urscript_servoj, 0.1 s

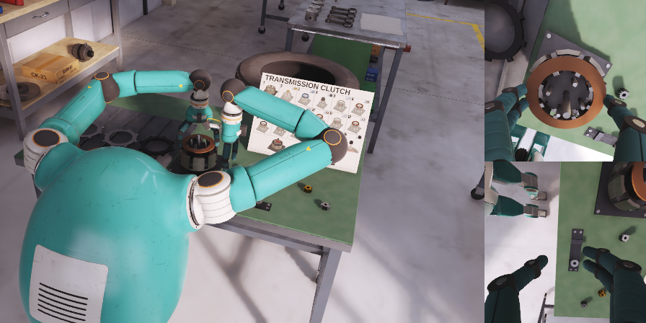R joints 112 78 -56 131 116 -99 75, 350 -183 170, 1 0 -100, 99 13 1, 52, tips 0 -35 145, 12 34 146, -12 35 147. L joints 117 34 -72 79 -83 95 4, 520 -19 97, 0 0 -100, 39 -92 0, 110, tips 0 65 146, 12 -62 146, -12 -62 147. Torso joints 414. Base. Camera -718 -490 945, 80 20 -57, 29 -95 8
servoj([1.9616, 1.3649, -0.9836, 2.2796, 2.0255, -1.7313, 1.3021]) # right
rq_move(150) # right
set_thumb([0.000, -0.035, 0.145]) # right
set_index([0.012, 0.034, 0.146]) # right
set_middle([-0.012, 0.035, 0.147]) # right
servoj([2.0340, 0.5887, -1.2538, 1.3767, -1.4542, 1.6568, 0.0640]) # left
rq_move(32) # left
set_thumb([0.000, 0.065, 0.146]) # left
set_index([0.012, -0.062, 0.146]) # left
set_middle([-0.012, -0.062, 0.147]) # left
set_torso([0.414])
set_base([0.000, 0.000, 0.0000])

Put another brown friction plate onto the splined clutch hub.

set_index([0.012, 0.035, 0.146]) # right
servoj([2.0245, 0.5861, -1.2603, 1.3812, -1.4634, 1.6483, 0.0654]) # left
rq_move(61) # left
set_thumb([0.000, 0.051, 0.148]) # left
set_index([0.012, -0.049, 0.148]) # left
set_middle([-0.012, -0.050, 0.148]) # left
set_base([0.000, 0.000, -0.0001])
